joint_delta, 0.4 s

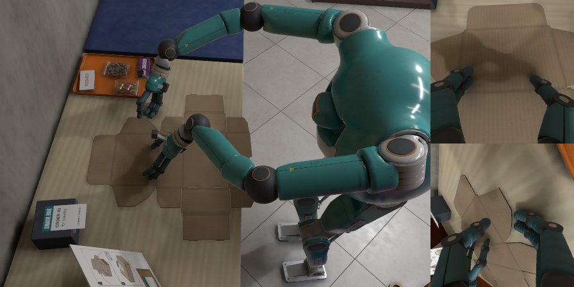R joints 81 50 -71 55 -67 45 -46, 696 -200 33, 38 50 -78, -47 -63 -62, 40, tips 0 -29 145, 12 28 146, -12 28 147. L joints 91 23 -81 68 -138 61 -18, 667 -15 21, 63 -3 -77, -11 -99 -5, 100, tips 0 58 146, 12 -57 147, -12 -61 146. Torso joints 450. Base. Camera 552 753 1171, -7 -58 -81, -100 5 4

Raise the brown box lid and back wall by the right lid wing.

R543456469429483558512499t500500501i500499500m500500500 L494491493482506494489498t500499500i500500500m500503501 T499 B500500500
